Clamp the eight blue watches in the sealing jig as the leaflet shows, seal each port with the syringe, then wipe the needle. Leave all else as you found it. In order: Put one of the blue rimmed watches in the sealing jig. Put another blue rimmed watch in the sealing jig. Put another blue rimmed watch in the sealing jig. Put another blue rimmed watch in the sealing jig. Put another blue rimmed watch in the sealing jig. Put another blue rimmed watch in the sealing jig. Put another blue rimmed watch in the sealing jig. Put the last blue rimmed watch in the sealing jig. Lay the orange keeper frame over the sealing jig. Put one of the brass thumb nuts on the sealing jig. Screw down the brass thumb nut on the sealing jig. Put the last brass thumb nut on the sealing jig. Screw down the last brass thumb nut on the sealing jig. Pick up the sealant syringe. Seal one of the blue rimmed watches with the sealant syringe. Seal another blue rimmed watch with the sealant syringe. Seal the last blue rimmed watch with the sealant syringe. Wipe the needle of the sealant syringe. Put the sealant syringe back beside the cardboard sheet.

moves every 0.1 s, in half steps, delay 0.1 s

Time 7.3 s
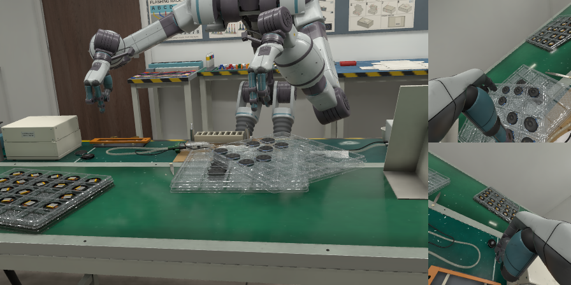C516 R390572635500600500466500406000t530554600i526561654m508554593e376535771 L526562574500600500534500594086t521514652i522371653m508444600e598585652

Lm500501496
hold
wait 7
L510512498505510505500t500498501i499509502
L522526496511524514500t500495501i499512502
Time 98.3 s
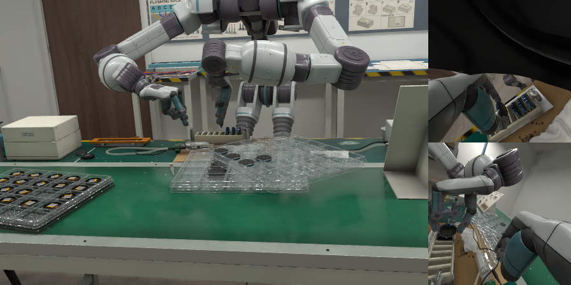C516 R464584610543589486563460434000t530554600i526560654m508554593e379539737 L496586636486599503482500402022t521472653i523415655m509445579e603547617

hold
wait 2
R500498502
hold
hold
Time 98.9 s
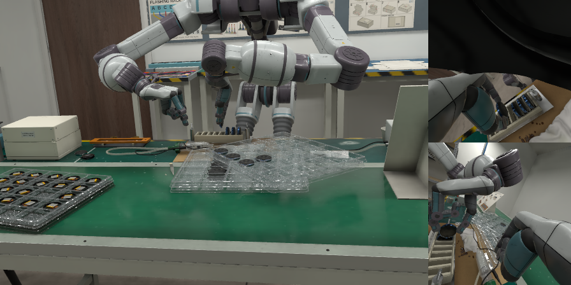C516 R464584611543589486563460434000t530554600i526560654m508554593e379539737 L496586636486599503482500402022t521472653i523415655m509445579e603547618

hold
L500506500502500500500
L500514500502498498500
L500524502502498498500
L500530500
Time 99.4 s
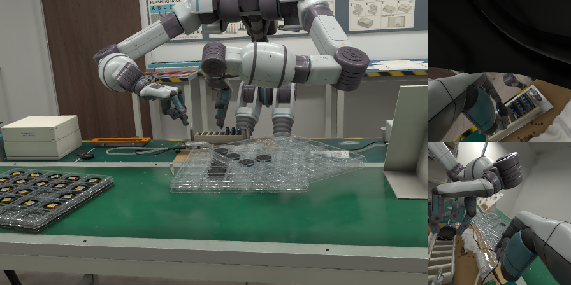C516 R464584611543589486563460434000t530554600i526560654m508554593e379539737 L496588636487599504483501402022t521472653i523415655m509445579e603548618

L502532500
L502528500
L500520502
L500512500
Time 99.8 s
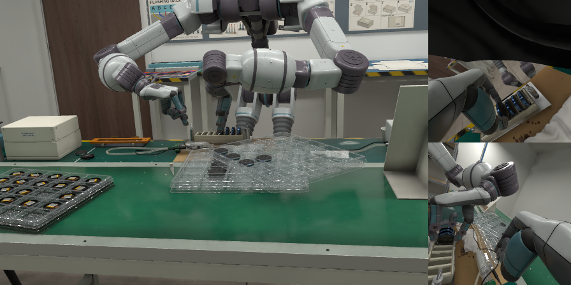C516 R464584611543589486563460434000t530554600i526560654m508554593e379539737 L496594636487599504483502402022t521472653i523415655m509445579e603550619

hold
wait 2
L500502500
L500504500
L498506500
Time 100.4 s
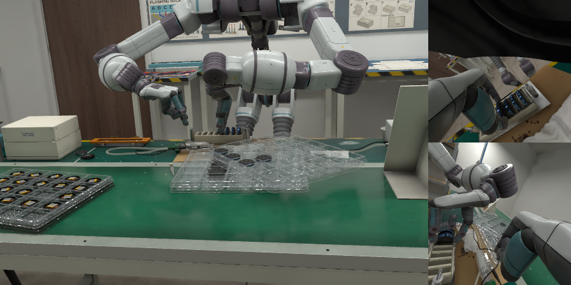C516 R464584611543589486563460434000t530554600i526560654m508554593e379539737 L496595636487599504483502401022t521472653i523415655m509445579e603551620

L498508500
L500508502
L500508502
hold
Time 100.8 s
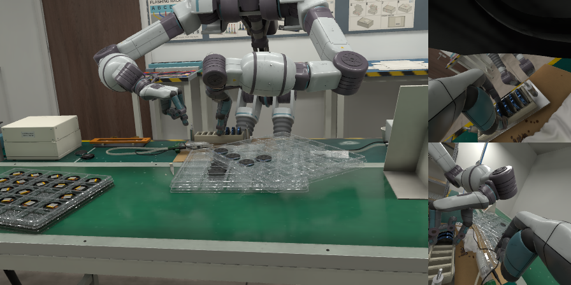C516 R464584611543589486563460434000t530554600i526560654m508554593e379539737 L496597636487599504483502401022t521472653i523415655m509445579e603551620

L500500500
hold
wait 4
Lt502489498i501509498
Lt501495499i501504499
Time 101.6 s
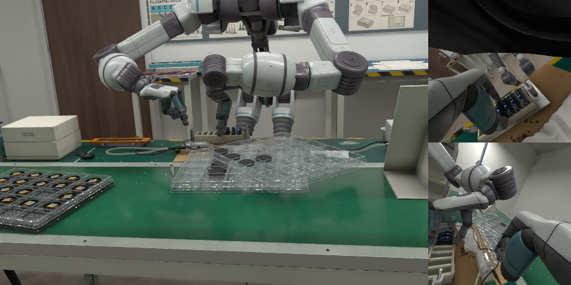C516 R464584611543589486563460434000t530554600i526560654m508554593e379539737 L496597636487599504483502401022t521472653i523415654m509445579e603551620

Lt500501500i500501500
Li500499500
Lt500501500
Li500499500
Lt500502500i500498500
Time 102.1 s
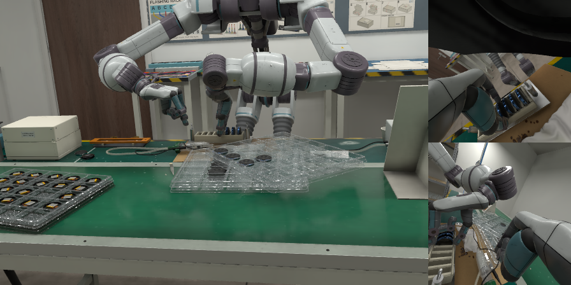C516 R464584611543589486563460434000t530554600i526560654m508554593e379539737 L496597636487599504483502401025t521474653i522413655m509445579e603551620

Lt500504500i500496500
Lt500505500i499496500
Lt500502500m500501502
Lm500501507
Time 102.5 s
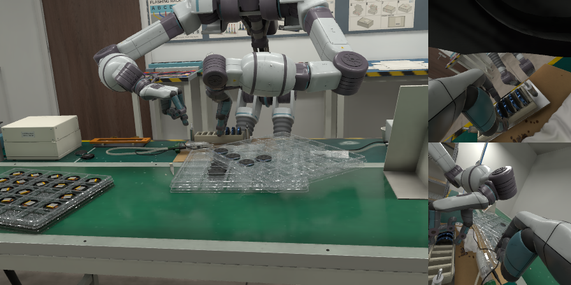C516 R464584611543589486563460434000t530554600i526560654m508554593e379539737 L496597636487599504483502401030t521477653i522410655m509445579e603551620

Lt500499500i500499500m500500507
Lt500499500m500500508
Lm500500507
Lm500500506
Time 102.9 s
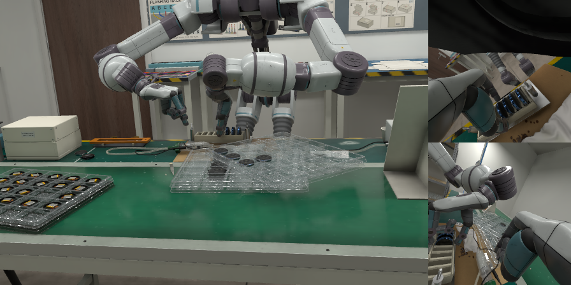C516 R464584611543589486563460434000t530554600i526560654m508554593e379539737 L496597636487599504483502401030t521477653i522408655m509445586e603551620

hold
L500494500
L500486500
L500468498500498500500
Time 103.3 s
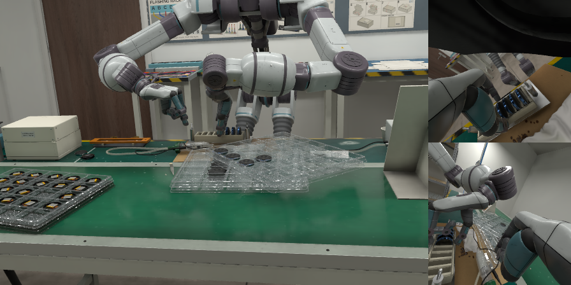C516 R464584611543589486563460434000t530554600i526560654m508554593e379539737 L496597636487599504483502401030t521477653i522408655m509445592e603551620

L501448494502494498500t500499500
L503438473503478493500
L504440448506460489500
R502500498500502500500 L504452420507438484500
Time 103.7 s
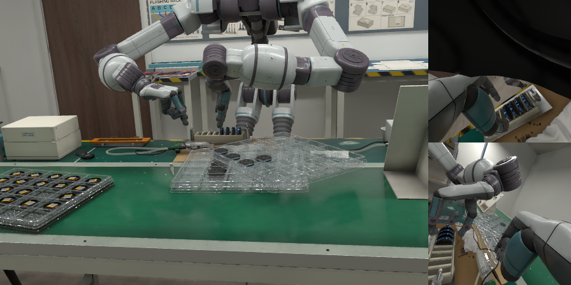C516 R464584611543589486563459434000t530554600i526560654m508554593e379539737 L496587634488599504490502401029t521476653i522408655m509445592e603548618

R505498495500508500500 L506462399508424480500i500501500e531468490
R510496488502518500500e492480500 L507472405508428480500t500498500i500502500e531472492
R512492481502528500500e487468497 L507478423507440484500t499500500i500501500e525478493
R516490478500532498500e487470495 L503486438506450489500t500499500
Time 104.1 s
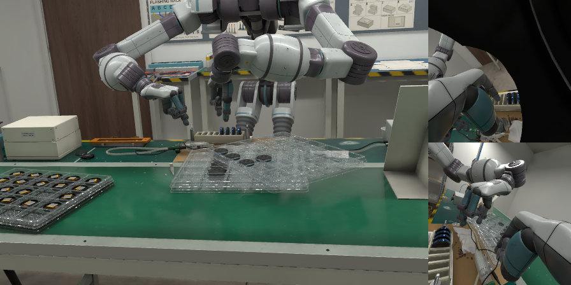C516 R465583609542589484559460430000t530554600i526560654m508554593e378538737 L498579616500600506537506407029t522476653i522409655m509445592e608542616

R518488480500534498500e493484495 L502484440504454489500
R518490480500534498500e506514499 L503488446504460491500
R520488477500534498500e521550504 L505492454503464493500
R518490478500534498500e534572505 L506496458503468493500
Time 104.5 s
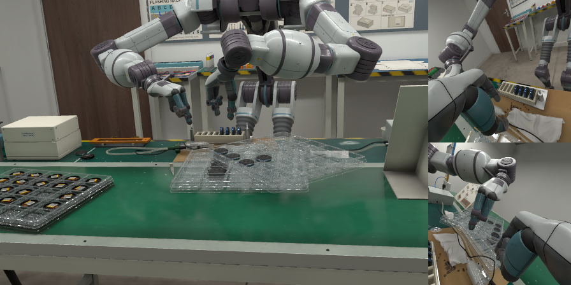C516 R468581604538589475540460418000t530554600i526560654m508554593e377535736 L498576604506599512566505425028t521475653i522409655m509445592e611539615

R518488478500534500500 L504494458505468493500
R516490476500536500500 L504494458505470495500
R521490471500542500500 L504498450507464496500
R528492459502554500500e583604464 L507506433511450496500
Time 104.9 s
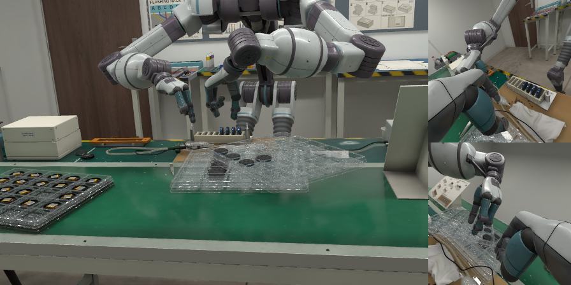C516 R472579599532589468519460410000t530554600i526560654m508554593e384549735 L499574595508598517582503442028t521475653i522409655m509445592e613538615

R537492450502566500500e591590434 L510514418516440497500
R547502433502578498500e598568392 L515520403518430498500
R558512416502586498500e610544349 L516526392522420499500
R561528412502584500500e633540342 L516530388524414499500
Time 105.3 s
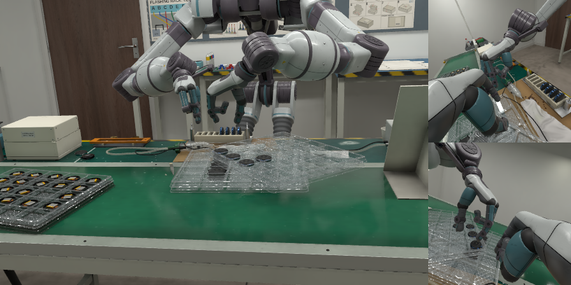C516 R478578589518589459479462410000t530554600i526560654m508554593e401566723 L501576580502596529598505480028t521475653i522409655m509445592e617538616

R557536419502576502500e652544364 L517530386522414499500
R544544446502554502500e634548419 L515534407518428500500
R525540472500532502500e591538467 L511540434512446500500
R507530493e543522493 L503538465506468499500
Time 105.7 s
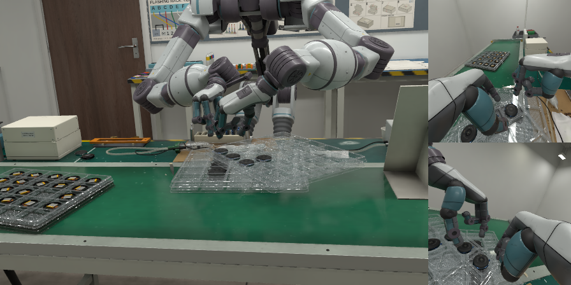C516 R488585573498590456437465431000t530554600i526560654m508554593e428575697 L503582558482589542593501537028t521475653i522409655m509445592e621539618

L499530486500486500500
R500504500 L498522498
hold
hold
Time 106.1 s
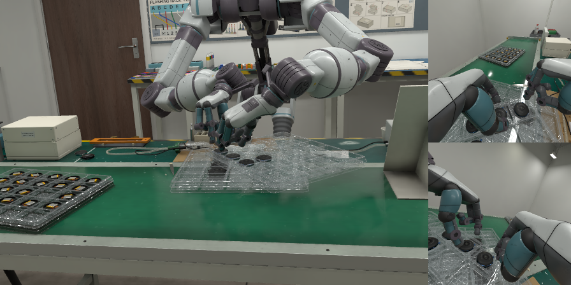C516 R489589572495590456433464435000t530554600i526560654m508554593e433578697 L503589553476588541586499550028t521475653i522409655m509445592e622542620

hold
R499512496 L500508502
R498522492 L500514500
R501524494 L500518500
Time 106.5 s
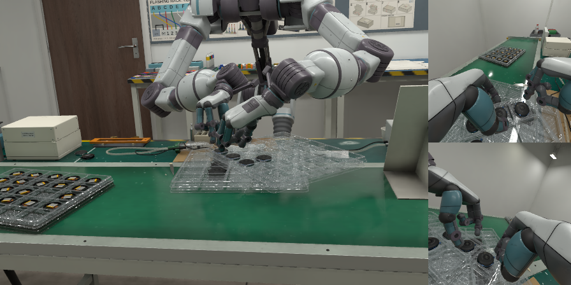C516 R489589572495589456433464435000t530554600i526560654m508554593e433578697 L503589553476588541586500550028t521475653i522409655m509445592e622542620

R501518496 L502514498
R504512499 L502512500
R504508499 L500512500
R508504498 L500512500
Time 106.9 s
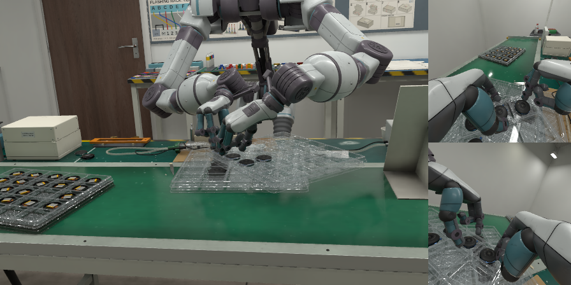C516 R489593571495590456433464435000t530554600i526560654m508554593e435579697 L503592553476588541586500550027t521475653i522409655m509445592e621543620

R509502496 Li499500500
hold
hold
R496502499
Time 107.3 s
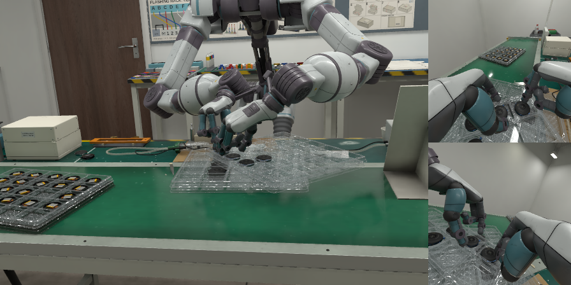C516 R491593570495589456433464435000t530554600i526560654m508554593e436580697 L503592553475588540586501550027t521475653i522410654m509445592e621544621

R492502500
R492506500
R496506499
R500506500e498496498
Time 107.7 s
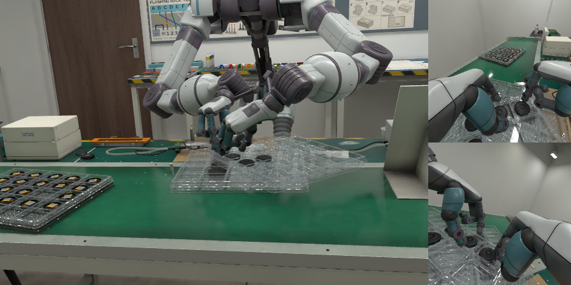C516 R490594571495589456433464435000t530554600i526560654m508554593e435580697 L503592553475588540586501550027t521475653i522410654m509445592e621544621

R500504502
R498502502
R499502504 Li498499501
R500498502
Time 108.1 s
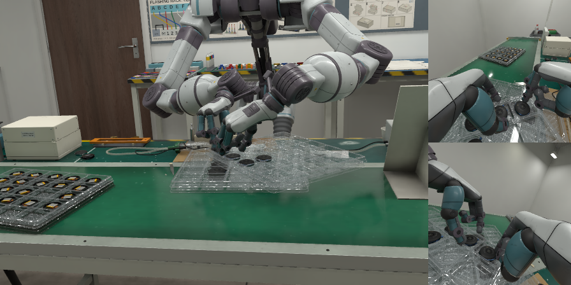C516 R490594571495589456433464435000t530554600i526560654m508554593e435579698 L503592553475588540586501550027t521475653i522410654m509445592e621544621

R500494500
R500488498
R500486498
R500490498
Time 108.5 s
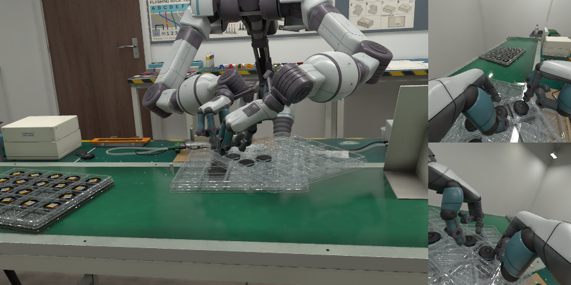C516 R489593572495589456433464435000t530554600i526560654m508554593e434579698 L503591553475588540586501550027t521475653i522410655m509445592e621544621

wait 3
Li499498499
hold
R499502496
hold
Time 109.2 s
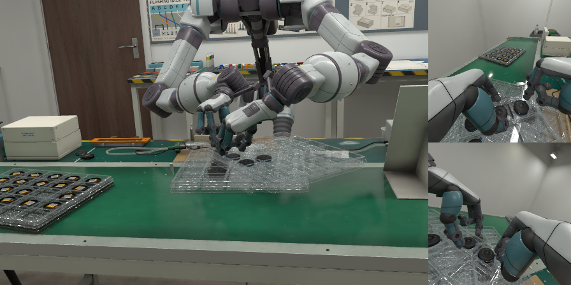C516 R489591572495589456433464435000t530554600i526560654m508554593e434579697 L503592553475588540586501550027t521475653i522410654m509445592e621544621

hold
Li498498501
hold
R500502498
R498508498
R498512498
R498514498
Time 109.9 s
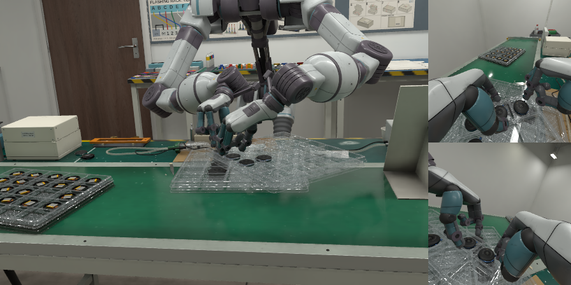C516 R489592571495589456433464435000t530554600i526560654m508554593e434579697 L503592553475588540586501550027t521475653i522409655m509445592e621544621

R498512498
R498510498
R498508500
R498508500
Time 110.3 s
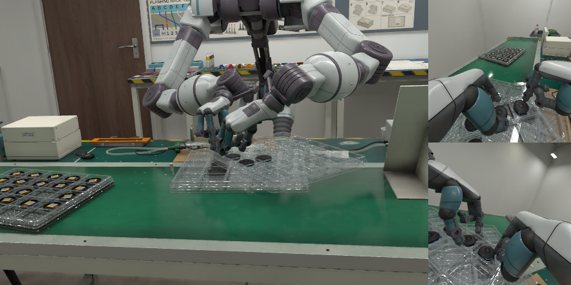C516 R489594571495589456433464435000t530554600i526560654m508554593e434580698 L503592553475588540586501550027t521475653i522410655m509445592e621544621

hold
R498506498
Re497496495
hold
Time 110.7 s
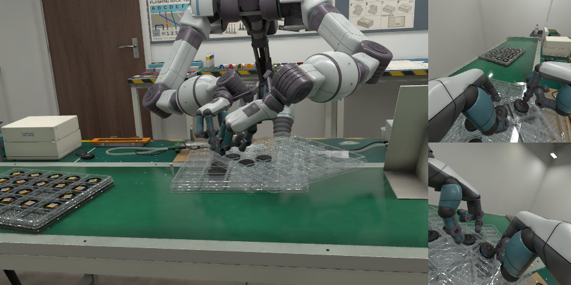C516 R489595572495589456433464435000t530554600i526560654m508554593e434580699 L503591553475588540586501550027t521475653i522409655m509445592e621544621

hold
hold
R504504499500504500500 L500510500
R506504501500510500500
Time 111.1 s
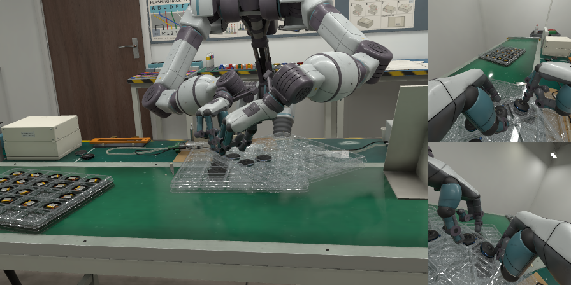C516 R488595572495589456433464435000t530554600i526560654m508554593e434580699 L503591553475588540586501550027t521475653i522409655m509445592e621544621

R513504501500514500500
R515504501502518500500e535506481
R516504501502520500500
R516504499500522502500i500499500
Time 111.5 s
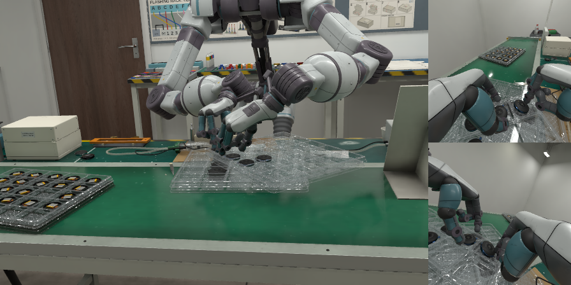C516 R490595572491589456427464441000t530554600i526560654m508554593e439581697 L503591553475588540586501550027t521475653i522409655m509445592e621543621

R515504495500520502500
R514504489502516500500
R512504487502514500500i500498499
R511504485500510500500
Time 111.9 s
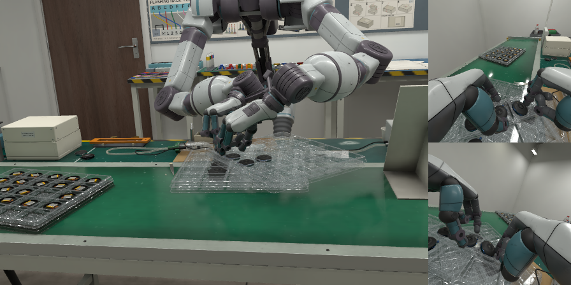C516 R493595572485590458420464451000t530555600i526560654m508554593e448582692 L503591553475588540586501550027t521475653i522409655m509445592e621543621

R509504486500508502500i500497499
R511504483i500498499
R509504484i500497499 Li499498499
R507504486
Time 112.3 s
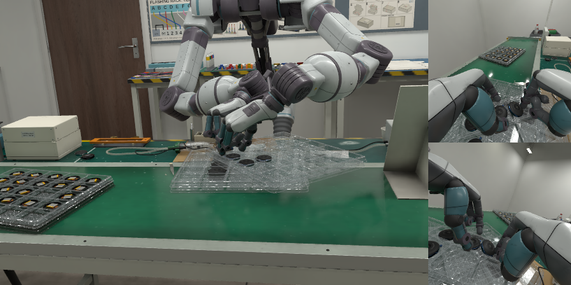C516 R495595569482589459418464456000t530555600i526558653m508554593e453582689 L503591553475588540586501550027t521475653i522409655m509445592e621543621

R506504489
R504504491
Ri499500500 Li499498501
hold
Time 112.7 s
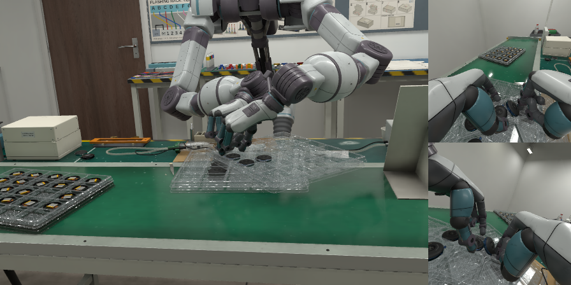C516 R496595568482590459418464456000t530555600i526557653m508554593e455581688 L503592553476588540586501550028t521475653i522409654m509445592e621544621

Ri499501500
Ri499502500
Ri499501500 L502508500
Ri499500500 L502504500
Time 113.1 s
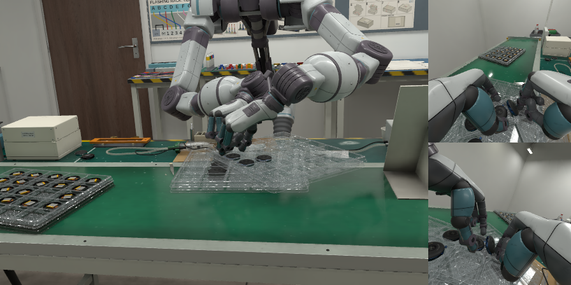C516 R496595567482590459418464456000t530555600i526558653m508554593e455581688 L503592553475588540586501550027t521475653i522409654m509445592e621543621

L500500500
Ri499500500 L498494500i499499501
Ri500499500 L498488502t500502500i499497500
L498484509i499499500
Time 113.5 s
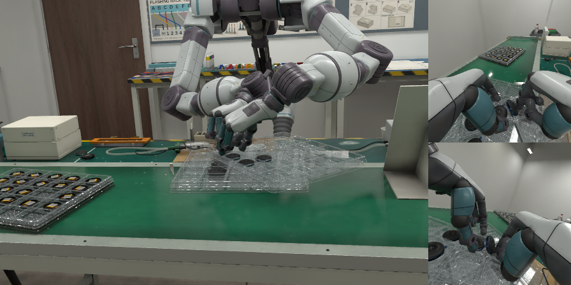C516 R496595567482590459418464456000t530555600i526559653m508554593e455581688 L503591553476588541586500550028t521475653i521407655m509445592e621543620

L495484517502500500500i500501499
Ri500501500 L492492522t500502500i500500499
L492502520t500501500i500501500
L492512518
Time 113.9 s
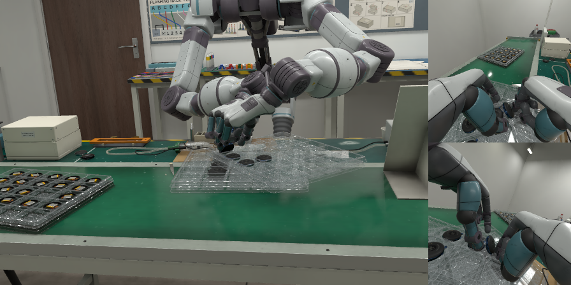C516 R496595567482590459418464456000t530554600i526560654m508554593e455581688 L502588556476588541586500550030t521477653i522407654m509445592e623542621

L493516514t500499500e502502502
Ri499501500 L494516509
L497510505
Ri499502501 L498506502
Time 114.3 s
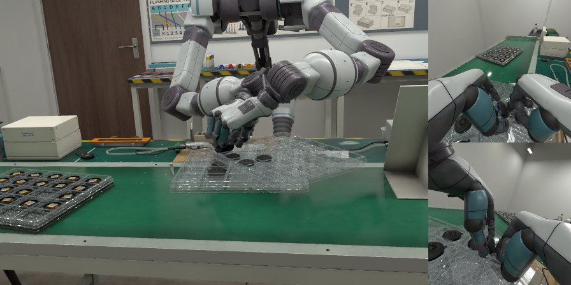C516 R496595567482590459418464456000t530554600i526559653m508554593e455581688 L501591559476588542586499550030t521477653i522407655m509445592e623543621

hold
Ri500501500
Ri500499500
Li500501500
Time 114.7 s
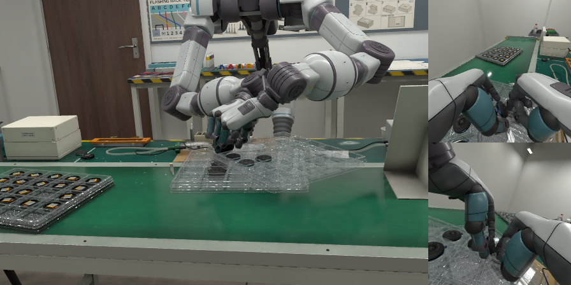C516 R496595567482590459418464456000t530555600i526561654m508554593e455581688 L501591559476588541586500550030t521476653i522407655m509445592e623544621

Ri500499500 L500500502
Lt500499500i500503500
Ri500499500 Lt500495500i501506500
hold
Ri500498499 Li501506500
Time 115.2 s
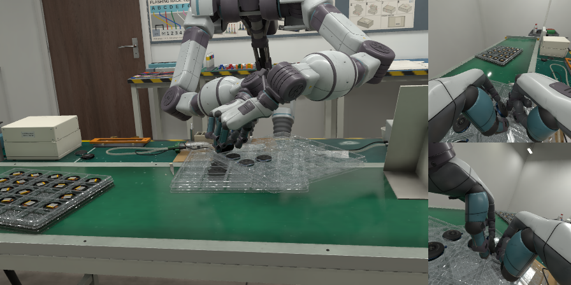C516 R496595567482590459418464456000t530555600i526560654m508554593e455581688 L501591560476588542586500550027t521475653i522410655m509445592e624543621

L498498500t500501500i500501500
Ri500498499 Lt500497499i500505499
Ri500498499 L500500500t501492498i501508498m500500496
Ri500499500 Lt501487498i501511498
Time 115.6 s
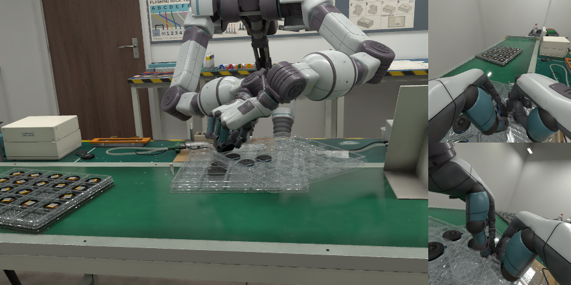C516 R496595567482590459418464456000t530555600i526559653m508554593e455581688 L501591560476588542586499550024t521474653i522413655m509445592e623543621

Ri500499500 Lm500500496
Li502511498m500500496
Ri500501500 Lm500500496
Lm500500496
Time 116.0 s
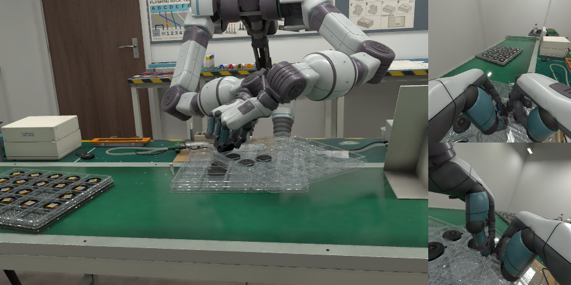C516 R496595567482590459418464456000t530554600i526559653m508554593e455581688 L501591560476588542586499550022t521471653i522414655m509445587e623543621

Lm500500496
Ri499503501
R498498502i499504501 Lm500500496
R495492507i500500501e488496500
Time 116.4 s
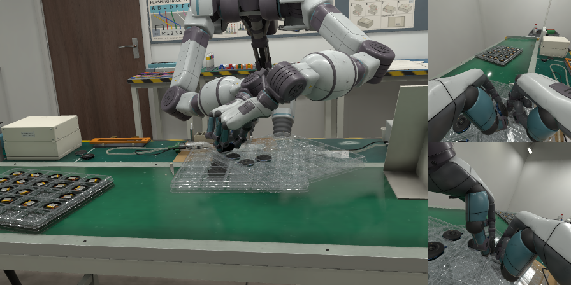C516 R496595567482590459418464456000t530555600i526560653m508554593e455581688 L501591560476588542586499550022t521471653i523414655m509445582e623543621

R491478516i500497499e482496502 L500498500
R486462521i500497499e477496505 L500494498m500499499
R481442528500492500500e463492510 L501484496
R474430534500482500500i500501500e441488518 L505472493
